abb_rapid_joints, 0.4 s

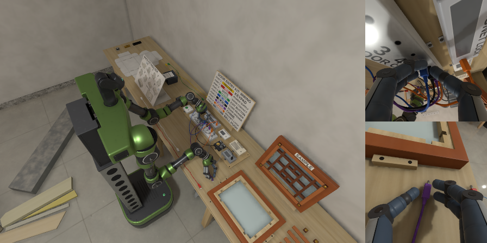R joints 1 -6 117 -34 -78 150, 443 -389 23, -17 -75 -64, -95 -4 30, 22, tips 0 -20 145, 12 19 146, -12 19 146. L joints -3 27 78 54 -67 160, 668 15 67, -9 -63 -77, 85 -45 27, 11, tips 0 15 144, 12 -6 143, -12 -20 147. Torso joints 558. Base. Camera -28 -755 1360, 33 52 -79, 85 -53 0
T_ROB_R: MoveAbsJ [0.7,-6.0,116.6,-33.7,-77.6,150.0], vmax, fine, tool0;
T_ROB_R: g_MoveTo 21.8;
T_ROB_R: Set_thumb [0.0,-20.1,145.3];
T_ROB_R: Set_index [11.5,18.6,146.5];
T_ROB_R: Set_middle [-11.5,18.9,146.4];
T_ROB_L: MoveAbsJ [-3.4,27.4,78.2,54.2,-66.7,160.3], vmax, fine, tool0;
T_ROB_L: g_MoveTo 10.5;
T_ROB_L: Set_thumb [0.0,14.7,143.9];
T_ROB_L: Set_index [11.5,-6.2,143.0];
T_ROB_L: Set_middle [-11.5,-19.7,146.7];
Set_torso [558.5];
Set_base [0.0,0.0,0.0];

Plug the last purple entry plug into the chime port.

T_ROB_R: MoveAbsJ [0.6,-6.2,115.7,-33.7,-76.5,150.7], vmax, fine, tool0;
T_ROB_R: g_MoveTo 22.1;
T_ROB_R: Set_thumb [0.0,-20.2,145.1];
T_ROB_R: Set_index [11.5,18.4,146.5];
T_ROB_R: Set_middle [-11.5,19.4,146.6];
T_ROB_L: MoveAbsJ [-3.5,27.4,78.1,54.2,-66.6,160.2], vmax, fine, tool0;
T_ROB_L: g_MoveTo 21.5;
T_ROB_L: Set_thumb [0.0,19.5,145.4];
T_ROB_L: Set_index [11.5,-19.3,146.7];
T_ROB_L: Set_middle [-11.5,-19.5,146.7];
Set_base [-0.1,-0.1,0.0];
